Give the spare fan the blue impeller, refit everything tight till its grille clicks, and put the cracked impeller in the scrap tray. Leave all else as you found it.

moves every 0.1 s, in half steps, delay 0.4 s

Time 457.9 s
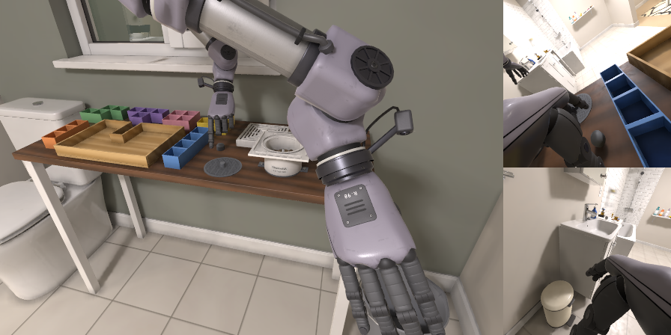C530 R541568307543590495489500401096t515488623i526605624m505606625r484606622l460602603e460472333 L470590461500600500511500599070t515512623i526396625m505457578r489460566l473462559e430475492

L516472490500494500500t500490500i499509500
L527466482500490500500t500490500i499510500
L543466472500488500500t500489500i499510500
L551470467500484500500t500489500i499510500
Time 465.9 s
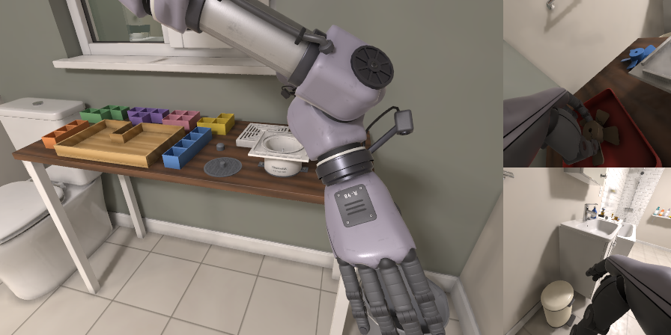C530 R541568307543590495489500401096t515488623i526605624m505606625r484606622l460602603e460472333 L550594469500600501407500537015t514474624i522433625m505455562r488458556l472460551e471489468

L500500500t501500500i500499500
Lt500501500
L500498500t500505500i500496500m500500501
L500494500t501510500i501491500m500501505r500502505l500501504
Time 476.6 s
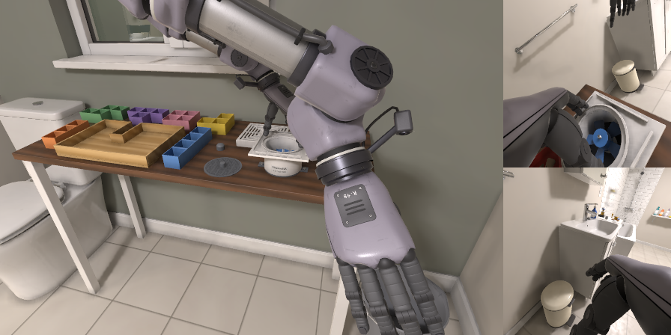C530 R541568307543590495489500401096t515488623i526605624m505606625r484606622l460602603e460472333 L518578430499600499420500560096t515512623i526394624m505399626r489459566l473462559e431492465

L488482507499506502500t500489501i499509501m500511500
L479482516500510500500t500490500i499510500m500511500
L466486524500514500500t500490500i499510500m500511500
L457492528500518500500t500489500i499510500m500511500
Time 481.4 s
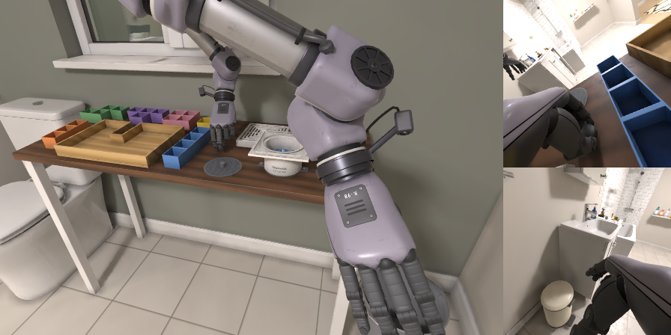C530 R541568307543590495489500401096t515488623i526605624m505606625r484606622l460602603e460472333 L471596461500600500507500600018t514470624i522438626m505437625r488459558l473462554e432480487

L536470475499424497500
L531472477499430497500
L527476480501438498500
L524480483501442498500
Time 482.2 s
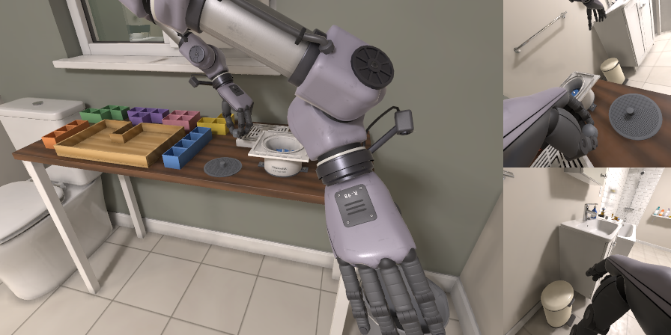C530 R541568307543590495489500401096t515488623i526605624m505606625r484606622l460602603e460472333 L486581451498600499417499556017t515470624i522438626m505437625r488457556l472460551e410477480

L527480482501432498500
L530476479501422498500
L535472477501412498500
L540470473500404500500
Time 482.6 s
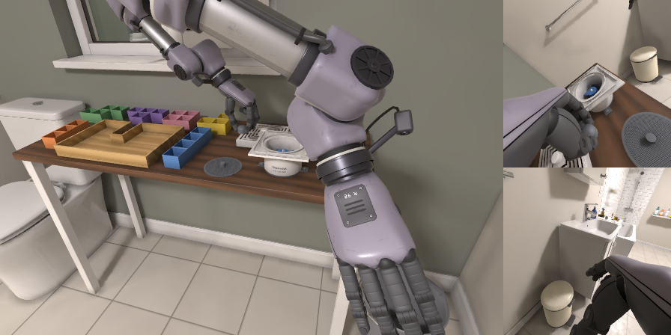C530 R541568307543590495489500401096t515488623i526605624m505606625r484606622l460602603e460472333 L490577448499600500402499521017t515470624i522438626m505437625r488457556l472460551e406480471

L543470472500400500500
L543472470502398501500
L543476470502398501500
L547482467502400501500
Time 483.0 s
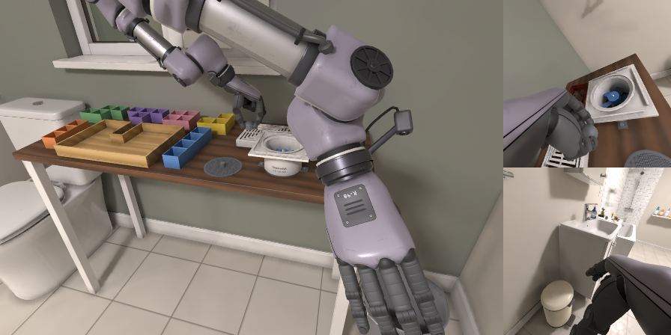C530 R541568307543590495489500401096t515488623i526605624m505606625r484606622l460602603e460472333 L497572444500600500407500464017t515470624i522438626m505437625r488457556l472460551e407486456

L552492465501400503500
L552510465501400503500
L549532468501402503500
L536550475501410503500t504470488i498520492m500514494
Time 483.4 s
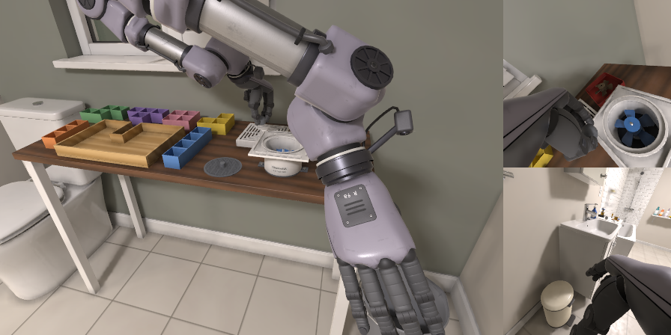C530 R541568307543590495489500401096t515488623i526605624m505606625r484606622l460602603e460472333 L506566438501600499455500411017t515470624i522438626m505437625r488457556l472460551e422495437

L522558486499426502500
L510554494499444502500
L504542497499464502500
L503526499499480502500
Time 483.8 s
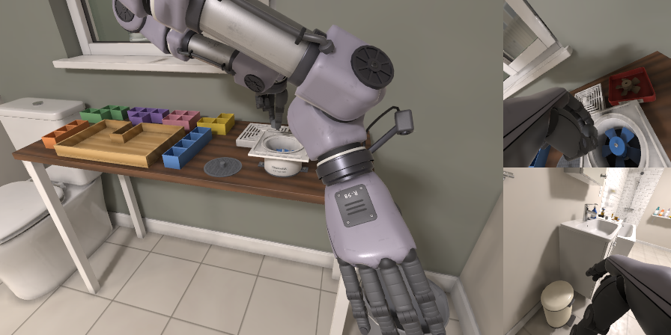C530 R541568307543590495489500401096t515488623i526605624m505606625r484606622l460602603e460472333 L516570431501600500524500403017t515470624i522438626m505437625r488457556l472460551e450499427

L499512502
hold
hold
hold
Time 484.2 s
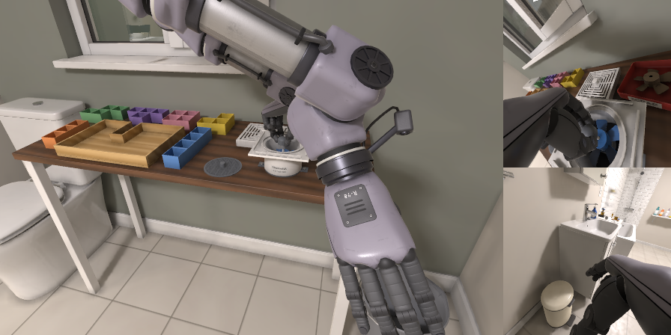C530 R541568307543590495489500401096t515488623i526605624m505606625r484606622l460602603e460472333 L518580430500600501557500418017t515470624i522438626m505437625r488457556l472460551e462497425

L501504498
L501510498
L501510498
L500510500
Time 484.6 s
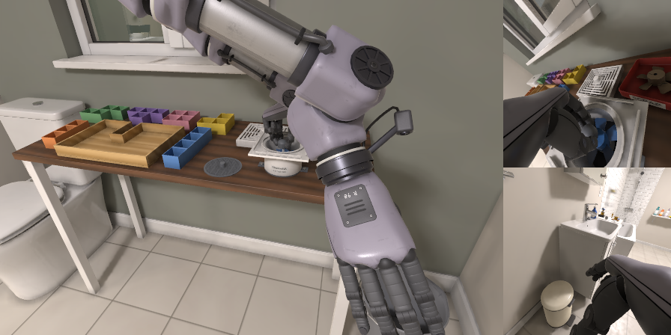C530 R541568307543590495489500401096t515488623i526605624m505606625r484606622l460602603e460472333 L518581430500600500558500419017t515470624i522438626m505437625r488457556l472460551e463497425

L500510500
L500510500
hold
hold
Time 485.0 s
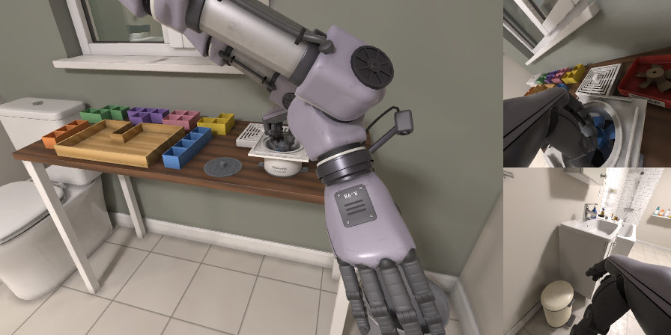C530 R541568307543590495489500401096t515488623i526605624m505606625r484606622l460602603e460472333 L518583430500600500558500419017t515470624i522438626m505437625r488457556l472460551e464497424

L498502499498516499500t504471489m500512495
L498502499498540499500t504474490i499518493m500511495
L498502499500572500500t503475491i499517494m500510496
L500502500500600500500t503477492i499516494
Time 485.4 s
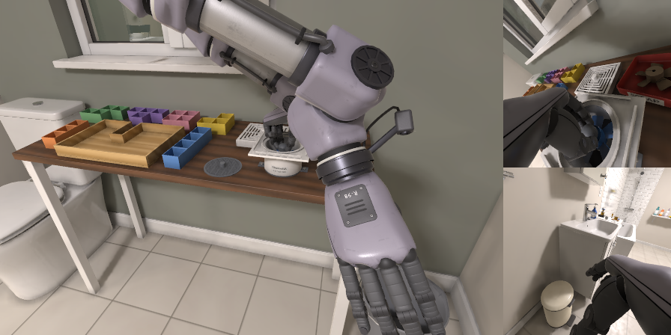C530 R541568307543590495489500401096t515488623i526605624m505606625r484606622l460602603e460472333 L518584430500600500558500419017t515470624i522438626m505437625r488457556l472460551e465496424

L499502497500616500500t502477492m500509496
L499502497500618500500t502478493m500509497
L499502497498618499500i499515495m500508497
L496502498498620499500t502479493
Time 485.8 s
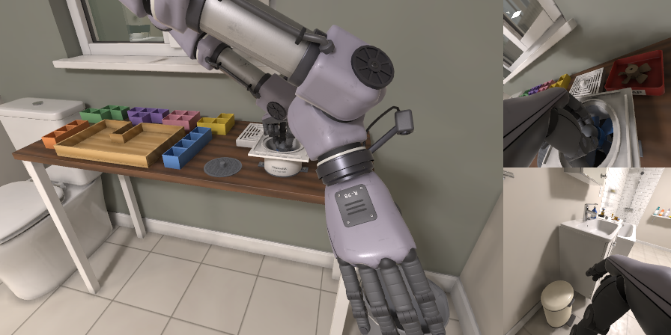C530 R541568307543590495489500401096t515488623i526605624m505606625r484606622l460602603e460472333 L518584430500600500515500401018t515470624i522438626m505437625r488457556l472460551e453498425

L496502498499620497500
L496502498499618497500
L496502498498606499500
L496502500498592499500
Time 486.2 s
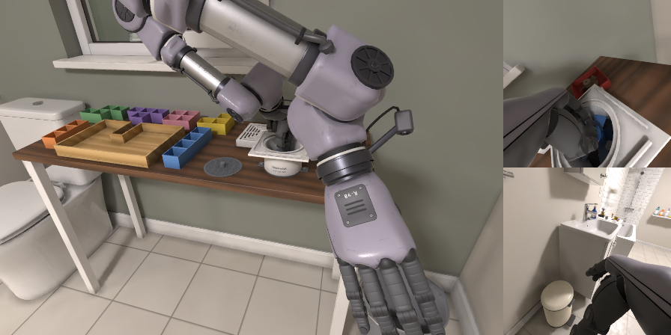C530 R541568307543590495489500401096t515488623i526605624m505606625r484606622l460602603e460472333 L518584429499600500436499423018t515471624i522438626m505437625r488457556l472460551e435498434

L496502500498584499500
L497502501500576500500
L496502503500572500500
L497502501499570502500
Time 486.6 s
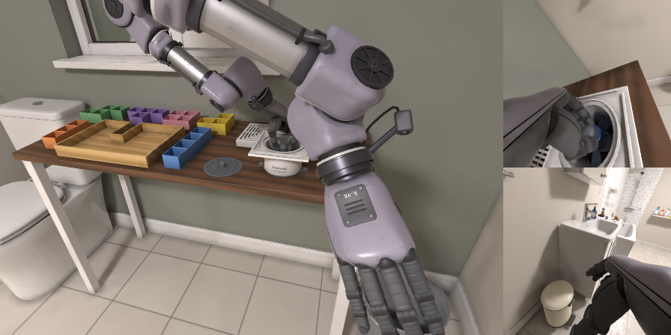C530 R541568307543590495489500401096t515488623i526605624m505606625r484606622l460602603e460472333 L518584429499600500401500489018t515471624i522438626m505437625r488457556l472460551e427496448

L496502503499574502500
L496502503499578502500
L497502501499584502500
L497504501499596502500
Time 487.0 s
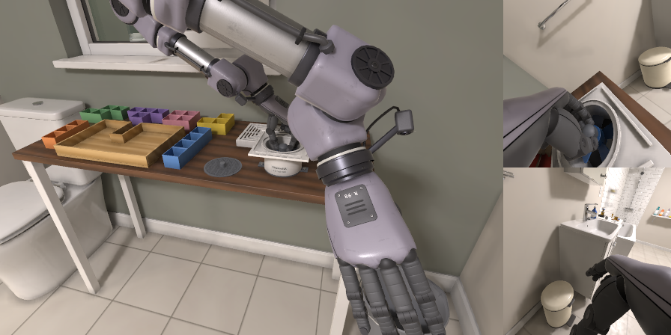C530 R541568307543590495489500401096t515488623i526605624m505606625r484606622l460602603e460472333 L518584429500600500409500540018t515471624i522438626m505437625r488457556l472460551e429494456

L496504503499608502500
L498502504499616502500
L498502504499616502500
L500502504499618502500
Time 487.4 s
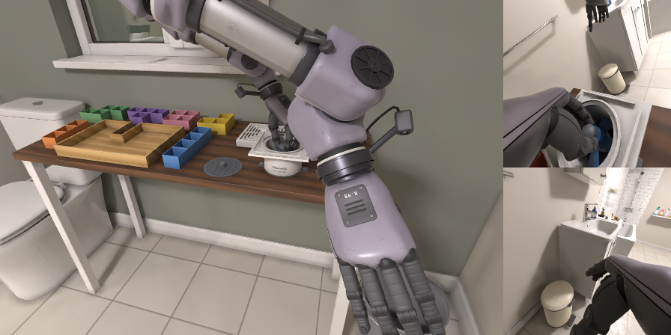C530 R541568307543590495489500401096t515488623i526605624m505606625r484606622l460602603e460472333 L518584429500600501448500585018t515471624i522439626m505438625r488457556l472460551e441493467

L501502503501620503500
L501502503501618503500t501480494m500507498
L501502503501616503500
L501502503502616501500
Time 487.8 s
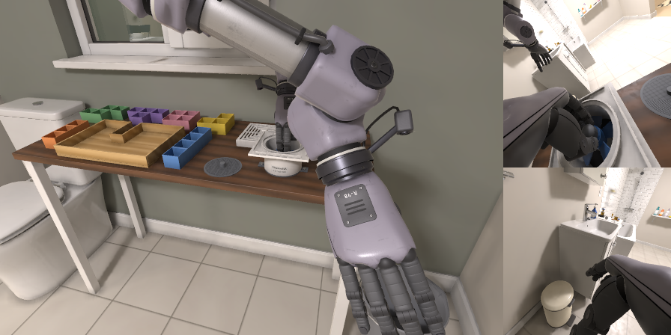C530 R541568307543590495489500401096t515488623i526605624m505606625r484606622l460602603e460472333 L517584429501600500528500596018t515471624i522439626m505438625r488457556l472460551e460493463

L502502501504614502500
L501502498504578502500
hold
hold
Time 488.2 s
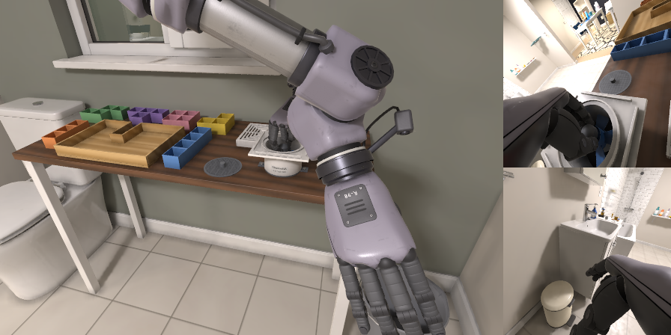C530 R541568307543590495489500401096t515488623i526605624m505606625r484606622l460602603e460472333 L518584430501600498590500543018t515471624i522439626m505437626r488457556l472460551e474494445

hold
L500502500t501483495i499511496m500506498
L500502500503496499500t500494499i500504499m500502499
Lt500501500i500499500m500499500
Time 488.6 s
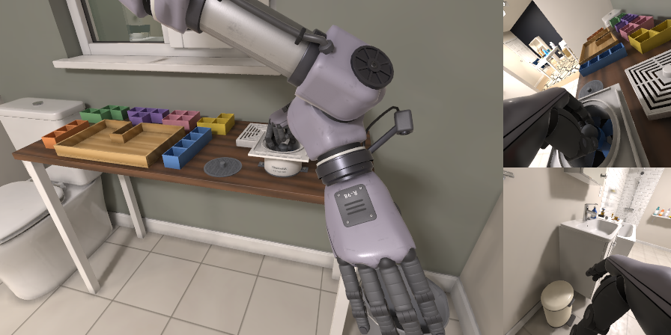C530 R541568307543590495489500401096t515488623i526605624m505606625r484606622l460602603e460472333 L518584430500600499599501510018t515471625i522439626m505438626r488457556l472460551e477494436

L500502500500494500500
L500502500500484500500m500499500
L500500500500470500500t500500499i500499500m500499500
L500500500500436500500t500502500i500498500m500497500
L500500500500404500500t500506500i501493499m500494500r500501502l500501502
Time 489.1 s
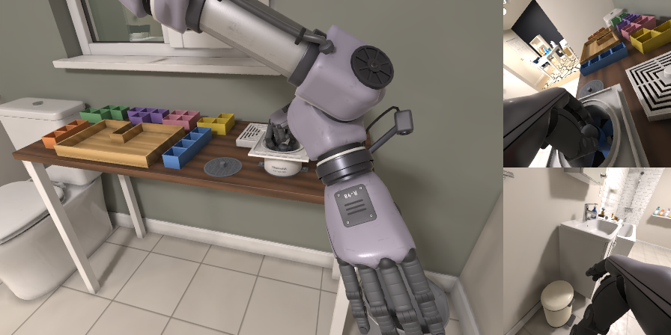C530 R541568307543590495489500401096t515488623i526605624m505606625r484606622l460602603e460472333 L518584430500600500599500512021t515473625i522437626m505437626r488457556l472460551e477494437

L498500504500386500500i501493499r500502506l500501504
L497500501500382500500t500502500i500496500r500502508l501502505
L498500499500382500500t500498500i500499500r500502506l500501505
L499500497498382499500r500501504l500501504
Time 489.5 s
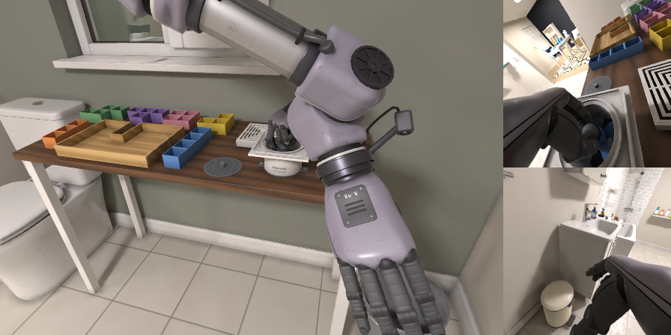C530 R541568306543590495489500401096t515488623i526605624m505606625r484606622l460602603e460472332 L518585429500600500590500545025t515475624i522435626m505434626r488457556l472460551e474494446

L498500499498382499500l500500503
L498500499498380499500r500500502
L499500497499386497500
L501498498500396496500
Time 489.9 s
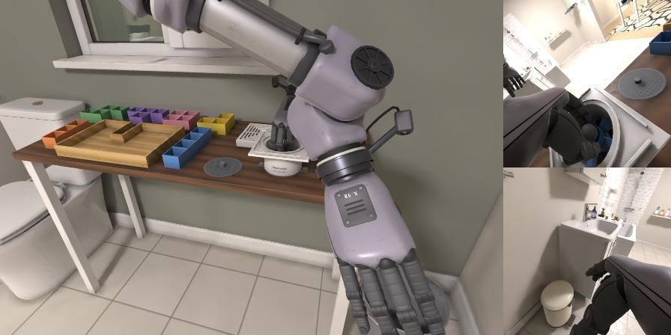C530 R541568307543590495489500401096t515488623i526605624m505606625r484606622l460602603e460472333 L518585429499600501537499593033t515478625i523430626m505430626r489460563l473462556e463494460

L501498498500406496500
L501500498500416496500
L501500498501422498500
L501500498501428498500
